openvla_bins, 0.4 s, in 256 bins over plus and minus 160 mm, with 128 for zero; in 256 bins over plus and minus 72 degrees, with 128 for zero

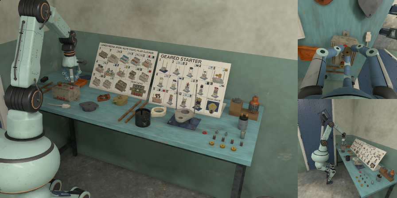R -442 -109 1693, -1 90 43, -72 29 -62, 20, tips 0 -18 147, 16 9 146, -16 9 147. Base. Camera 783, 1 -90 -44

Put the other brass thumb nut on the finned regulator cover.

118 134 141 129 111 121 10 128 127 129 130 130 130 126 129 130 128 128 128
